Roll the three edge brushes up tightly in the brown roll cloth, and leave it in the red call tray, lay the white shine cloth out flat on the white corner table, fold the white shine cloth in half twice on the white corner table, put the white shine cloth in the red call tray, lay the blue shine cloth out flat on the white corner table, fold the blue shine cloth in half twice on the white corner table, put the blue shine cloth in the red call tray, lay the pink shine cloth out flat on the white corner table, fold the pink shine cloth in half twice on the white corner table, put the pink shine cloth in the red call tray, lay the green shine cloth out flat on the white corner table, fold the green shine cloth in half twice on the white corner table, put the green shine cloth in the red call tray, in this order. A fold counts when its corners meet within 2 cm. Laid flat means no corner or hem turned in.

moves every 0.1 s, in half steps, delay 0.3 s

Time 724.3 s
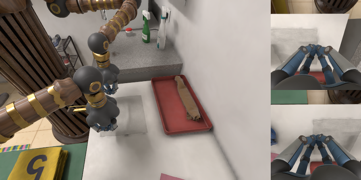C547 R469627313500600500563500578003t500489681i511500681m500512682r489501682e384553252 L464627367499600499422500563002t500511681i512500682m500489681r488500682e494542466

R543486507m500491495r509500495 L545486506i491500495r509500495
R541486505 L541488507t500495497i492500496m500506497r508500496
R531492506 L531494506
R522492504 L522492504m500506496
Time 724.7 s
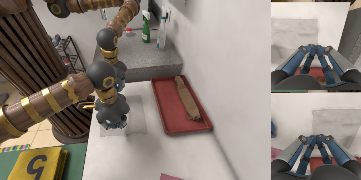C547 R479623314500600500563500578002t500489681i511500681m500511681r489501681e392551256 L474623368499600500422500563001t500510681i512500682m500490681r488500682e494538469

R512496503i492501495r508500495 L512494503i492500495m500507495r509499495
Rt500506496i492501496 Lt500494496
R498498502 Li491499495m499508496r509500495
Rm500492495 Lr509500495
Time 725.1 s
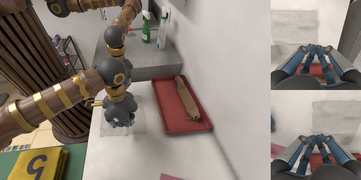C547 R485622314500600500563500578002t500489681i511500680m500511681r489501681e397551258 L479622368499600500422500563001t500510681i512500681m500490680r488500682e494538471

Rt500505497i493501496r508499496 L496500502i492499496m500507496
R492502501t500498498i500501497m499500497r500499497 L490504503t500501498i499499497m500500497r502500496
R484506497t500485499i514501499m499513499r487499499 L484506503t500516501i512500499m500487499r488500499
R478510496t500479499i523501499m499522499r478499499 L478510504t500521499i525500501m500478499r476500501
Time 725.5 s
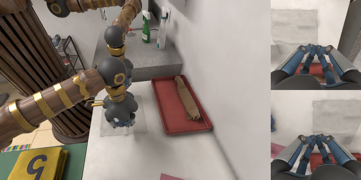C547 R485622314500600500563500578003t500489680i511500680m500512681r489501680e396551258 L479622368499600500422500563001t500510680i512500681m500490680r488500681e494538471

R473512494t500480500 L472512504t500520500i520500499m500479500r480500499
R471514492t500490500m500513500r487500500 L466514505t500510499i512500499r488500499
R469514490i505500500m500505500e477508490 L464516505m500495501
R465516491i501500500e477502490 L462518505
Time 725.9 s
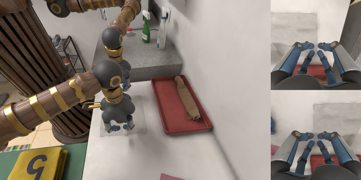C547 R480625313500600500563500578039t500470679i529501679m499528679r472499679e393552256 L475625369499600500422500563037t500529679i530500680m500473678r471500680e494540471

R463518491t500501500e475508490 L460518507500502498500
R463518491i499499500m500499500r501500500 L460518505t500499500
R465518491 L460518505500500500500i499500500
R467518491 L462520505m500501500r501500500e501514488
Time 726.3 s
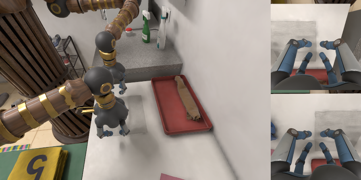C547 R473629310500600500563500578047t500467679i534501679m499533679r467500679e386553253 L467629369500600500423500563046t500533679i533500679m500467679r467500679e494542469

R467518491t500501500i499500500 L466520505e501512488
R471518492 L470520504e501510488
R474518496 L472518504
R480514498 L478514504
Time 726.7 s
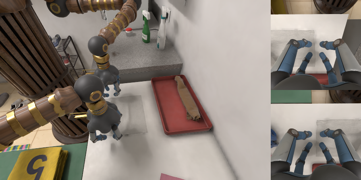C547 R466633307500600500563500578045t500468679i533500679m499532679r468500679e379556251 L459633370500600500422500563045t500532679i532500679m500468679r468500679e494544466

R484514497 L482514503
R488514501 L488514503
R492512503 L492514503
R494512502 L492514503
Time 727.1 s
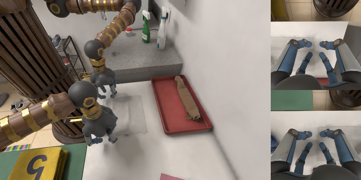C547 R461637306500600500563500578044t500468679i532500679m499532679r468500679e374558250 L454637370500600500423500563044t500532679i532500679m500468679r468500679e494547464

R494512500 L492514501
R492512501 L494512500
R494510500 L496510502
R496508502 L496508502
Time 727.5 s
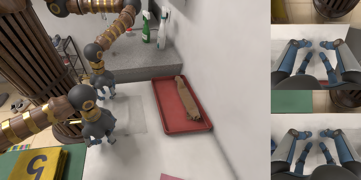C547 R460640306500600500563500578044t500468679i532500679m499532679r468500679e373560249 L452641370500600500422500563044t500532679i532500679m500468679r468500679e494549463

R496506502 L496506502
hold
hold
Rm501499500
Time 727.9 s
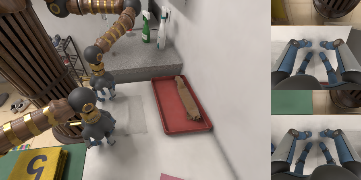C547 R459643306500600500563500578044t500468679i532500679m499532679r468500679e372562249 L452643370500600500422500563044t500532679i532500679m500468679r468500679e494551463

L498500502
hold
L498502502
R498500502 L498504502
R498502502 Lm501499500
hold
Rm500501500 L498504502
hold
R500502502 L498504502
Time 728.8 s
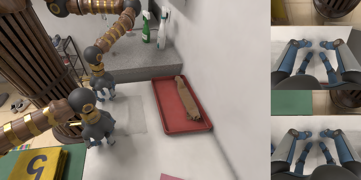C547 R459643306500600500563500578043t500468679i532500678m500531678r468500679e372562249 L452643370500600500422500563043t500532679i532500679m500469678r468500679e494551463

Rt500502500i498500500m500499500r502500500 Lt500498500i498501500m500501500r502500500
R498502504t500503499i496500499m500496499r504500499 L498506500t500496498i494501498m500505498r507500497
Rt500502500i499500501m500499501r501500500 Lt500491496i486500494m500513494r514500494
R498502504t500502499i498500499m500498499r503500499 L500504498t500485493i478500489m500522490r522500489
Rt500507497i491500496m500491496r510500495 Lt500487494i481500490m500519490r519500490
R498502506t500513494i482500491m500483491r519500491 L500498500t500490495i487500493m500514493r514500493
Rt500513494i482500491m500482491r518500491 L500498500t500496499i494499498m501506497r505500498
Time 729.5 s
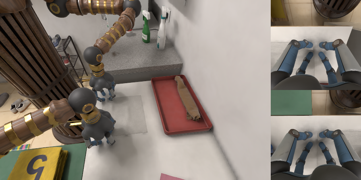C547 R459643306500600500563500578038t500471678i529500678m500529678r470500678e372562249 L452644370500600500423500563029t500525676i523500675m500477675r478500675e493551462

R498498506t500511495i484500492m500484492r516500492 L500498498t500509507i517499509m501489509r486499510
R498496506t500491506i513500508m500513508r487500508 Lt500510506i510499507m501490507r488499508
Rt500492507i514501509m501515509r488501509 L498498498t500501501i499499501m501501501r500499502
R498498504t500494506i515501508m501515508r491501508 Lt500501503i502499503m500497503r498500503
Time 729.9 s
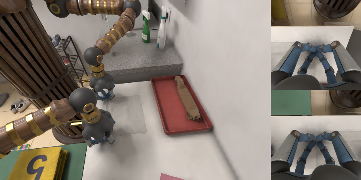C547 R459644307500600500563500578009t500484672i513500670m500513670r488499670e373563250 L452644369500600500423500563008t500515672i512501670m499487670r490501670e493551462

R498498506t500502502 L500500500i501500503m500499503r500500502
Rt500504501r503500501 L500500498t500500503i502500504m500498504r499500504
R498502506t500501499i499500500m500500501r501500499 L500502498t500498501i499500502m500501502r501500501
R498502506t500505497i491500497m500492497r508500496 L500504498t500497499i497500499m500503499r504500498
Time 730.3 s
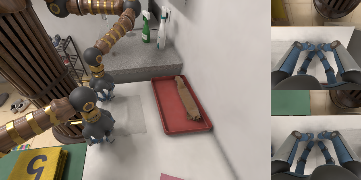C547 R459643307500600500563500578027t500478679i525500678m500525678r477500679e373562250 L452643368500600500423500563018t500520677i518500676m500482676r482500677e493551461

R498502506t500511494i482500492m500483492r517500491 Lt500489494i486500492m501515492r516500491
R498502506t500512494i482500491m500482491r518500491 L500504500t500483490i477499485m501523485r525500484
R499498508t500496503i504500503m500505504r495500504 L500502498t500484491i477499486m501523485r524500485
R498498502t500497504i506501506m501506506r495499506 L498498502r520499487
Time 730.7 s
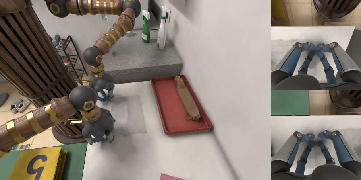C547 R459643308500600500563500578020t500483677i522500677m500522677r483500677e373563250 L452643367500600500423500563013t500517678i516501677m499485677r484500677e493552460

R498498500i510501505m501510505r496499505 Li480498487
Rt500501502r502500502
Rt500504500r504500500
Rt500504500r505500500
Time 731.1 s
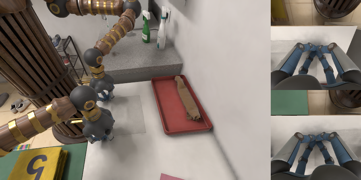C547 R459643309500600500563500578014t500485678i518500677m500518677r485500678e373563250 L452644367500600500422500563003t500511675i512502675m498489675r490500674e493552460

Rt500505500r505500500
Rt500505500r505500500 Lt500504504i507498504m502493504r495500505
Rt500505500r506499501 Lt500502504r497500505
Rt500507499r508499501 Lr498500503
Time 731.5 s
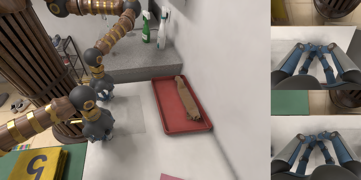C547 R459643308500600500563500578015t500488679i523500678m500523678r489501679e373562250 L452644367500600500423500563003t500511675i512502675m498489675r490500674e493552460

Rt500509499r509499499 Lt500498501r503500501
Rt500512497i495500498m500495498r510499495 Lt500496501r504500501
Rt500518489i483500492m500483492r523499487 Li502500501
Rt500523483i473500485m500473485r534496479 Lt500495500r506501501
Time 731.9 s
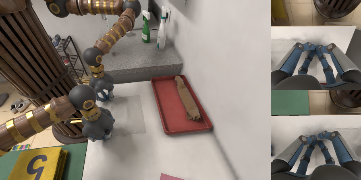C547 R459642308500600499563500578015t500489682i524500679m500524678r492501683e373562250 L452643367500600500423500563009t500512678i517500678m500484678r488500678e493551460

Rt500524482i475500485m499474484r536494476 Lt500493499r508501501
Ri480500488m498476485 Lt500491499r509501499
Rt500524484 Lt500488497i495500498m500505498r510501496
Lt500483490i483500492m500517492r522501489
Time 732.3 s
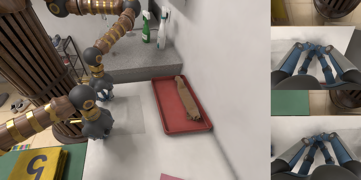C547 R459643308500600499563501578004t500493680i513500674m503517676r496506681e374562250 L452642367500600500423500563009t500511681i519500679m500482679r491499681e493551460

Lt500477483i473500484m500527484r534502479
Lt500474481i474500483m499528482r538503475
Lt500474483
Lr536503476
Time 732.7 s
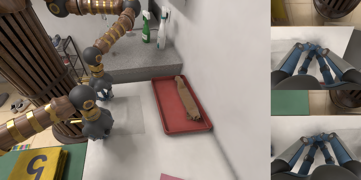C547 R459643308500600499563500578003t500493680i513499674m504516675r496505681e373562250 L452642367500600500423500563004t500509682i513500677m501486678r493498682e493551460

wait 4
R498504506 L500506500
L500504500
R498504506 L500504498
R498502506 L500502498
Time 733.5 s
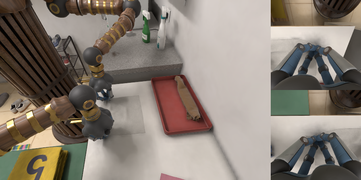C547 R459643309500600499563500578003t500493680i513499674m504516675r496505681e373562250 L452642367500600500423500563003t500509681i512501676m502486677r495497681e493551460

hold
R498502506
hold
hold
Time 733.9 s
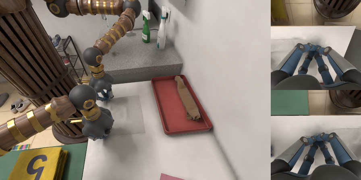C547 R459643309500600500563500578003t500493680i513499674m504516675r496505681e374562250 L452642367500600500423500563003t500509681i512501676m502486677r495497681e493551460

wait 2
R500498504 L500496502
R500492504 L502492502
R500484502m496478486 L502486502
R500478502 L502482504
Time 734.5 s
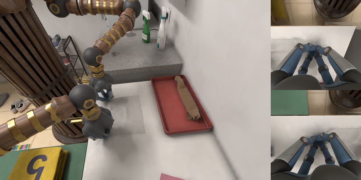C547 R459643309500600500563500578003t500493680i513499674m504516675r496506681e374562250 L452642366500600500423500563003t500509681i512501676m502486677r495497681e493551460

R502478504 L504478504
R504478504 L506478504
R506476504 L510476503
R512474503 L514476503
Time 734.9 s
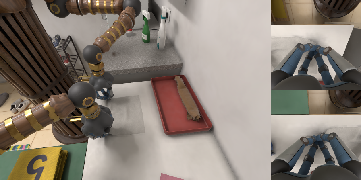C547 R459639309500600500563500578003t500493680i513499674m504516675r496506681e374561250 L453639367500600500423500563003t500509681i512501676m502486677r495497681e493549461

R518472503 L518474505e503480508
R522472504 L520472504
R524474504e525482506 L524472504
R526476504 L527478506
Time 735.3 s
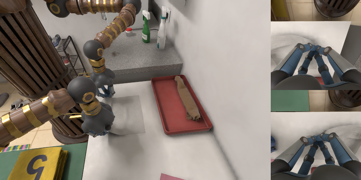C547 R462633310500600500563500578003t500493680i513499674m504516675r496506681e377558250 L456633367500600500423500563003t500509681i512501676m502486677r495497681e494546463

R530482504 L531482506
R535486505 L535486505
R541486507500500500500 L539486507
R543486505 L543488509
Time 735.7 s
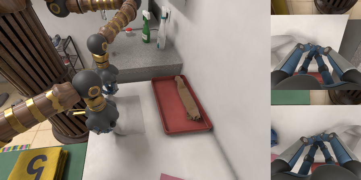C547 R468629310500600500563500578003t500493680i513499674m504516675r496506681e382555252 L463628368500600500423500563003t500509681i512501676m502486677r495497681e494543466

R541488505 L541490507
R539490505 L539492505e499494510
R531492506e529494514 L531492506
R521492506e523488510 L522492504e502500506
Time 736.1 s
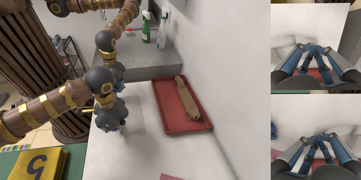C547 R478626311499600500563500578003t500493680i513499674m504516675r496506681e390554255 L472626369500600500423500563003t500509681i512501676m502486677r495497681e494542470

R510494503 L510494503e500504502
Le500506498
hold
L498498502
